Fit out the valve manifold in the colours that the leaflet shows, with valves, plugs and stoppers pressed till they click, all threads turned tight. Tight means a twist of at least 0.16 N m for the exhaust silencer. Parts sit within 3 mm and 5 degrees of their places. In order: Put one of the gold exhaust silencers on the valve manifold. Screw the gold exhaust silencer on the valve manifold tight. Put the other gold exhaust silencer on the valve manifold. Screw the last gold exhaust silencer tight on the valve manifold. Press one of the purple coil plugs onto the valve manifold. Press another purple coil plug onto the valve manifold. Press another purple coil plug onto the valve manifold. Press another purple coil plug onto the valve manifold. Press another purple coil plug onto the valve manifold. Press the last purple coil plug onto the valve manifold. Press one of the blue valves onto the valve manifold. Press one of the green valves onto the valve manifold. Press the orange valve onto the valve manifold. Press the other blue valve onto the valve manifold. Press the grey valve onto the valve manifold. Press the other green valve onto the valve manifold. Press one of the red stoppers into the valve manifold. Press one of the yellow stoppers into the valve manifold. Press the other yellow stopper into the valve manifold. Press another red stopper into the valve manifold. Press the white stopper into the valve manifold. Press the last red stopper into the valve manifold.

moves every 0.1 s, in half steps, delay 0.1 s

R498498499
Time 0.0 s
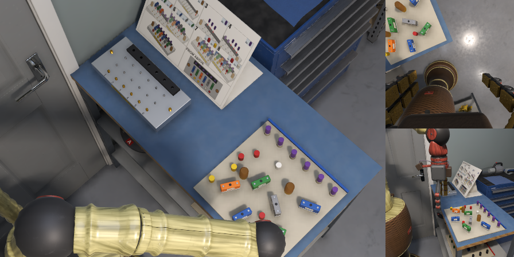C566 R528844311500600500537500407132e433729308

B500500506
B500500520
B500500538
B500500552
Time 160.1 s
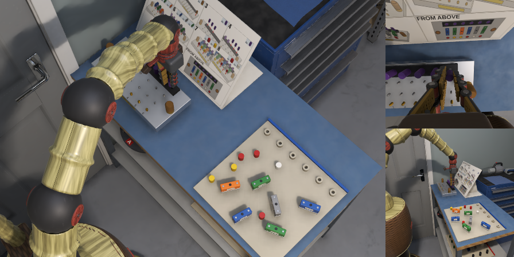C566 R475888462500600500567500426015e440761379

hold
hold
R501498493
hold
R501496493
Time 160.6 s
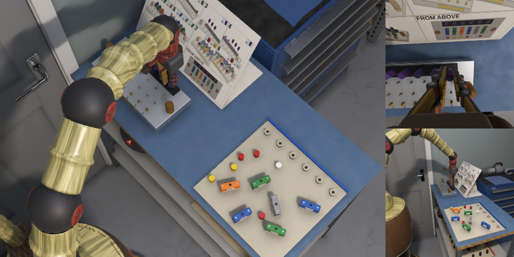C566 R475888461500600500567500426015e440761379

hold
hold
R500500500
R501504501
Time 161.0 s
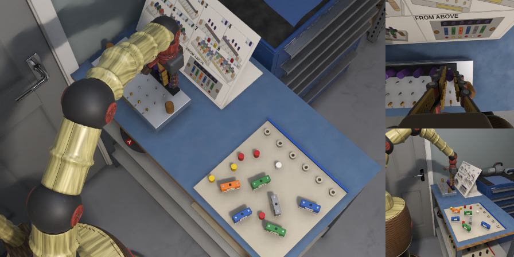C566 R475888461500600500567500426015e440760379

R503508500
R503508500
R500510497
R500512497
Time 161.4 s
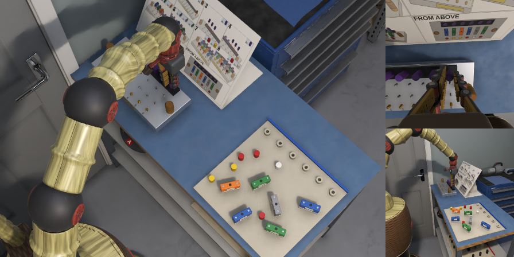C566 R476890462500600499567500426015e441762381

R500518497
R500522497
R500524497
R500524497
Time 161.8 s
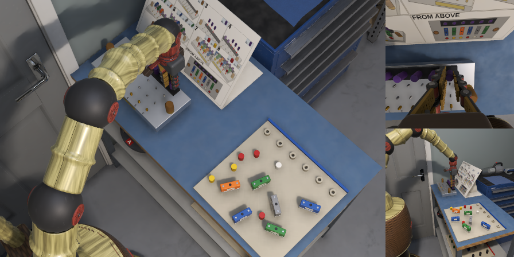C566 R476892462500600500567500426015e441763381

hold
hold
R500512497
R500504497
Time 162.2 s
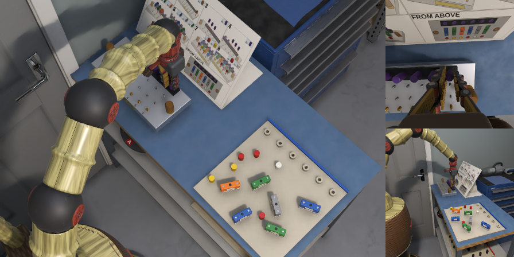C566 R476892462500600500567500426015e441764382

R500500497
R498496496
R498494496
hold
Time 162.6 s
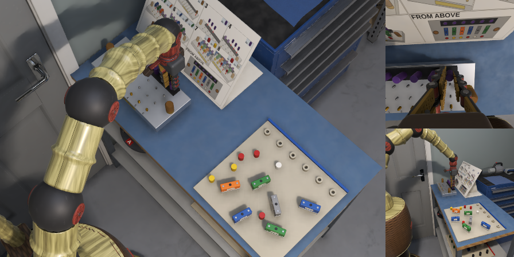C566 R476892462500600499567500426015e441763381

hold
R500494497500500500510
hold
hold
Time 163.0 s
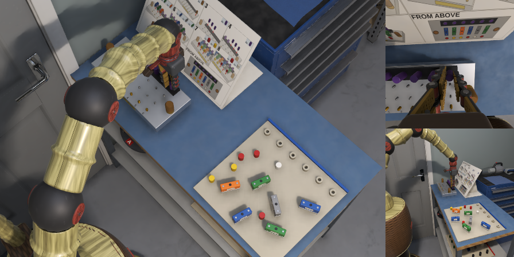C566 R476892462500600499567500426015e441763381

hold
Re504500510
hold
hold
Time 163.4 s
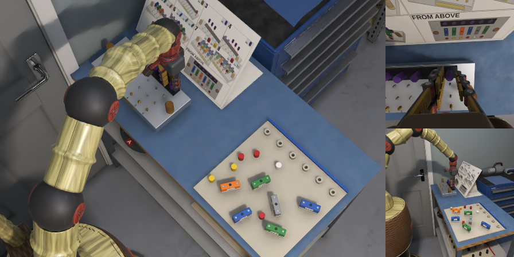C566 R476892462500600500567500426025e441762381

hold
R498498496
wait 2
R498478496
R501458493
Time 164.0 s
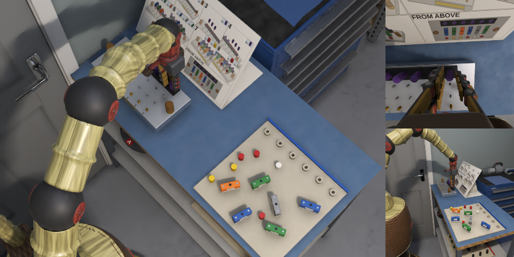C566 R476891461500600499567499426025e441762381

R511442474503502500500
R521442451500504500505
R535458426500504500500
R544482407500506500500
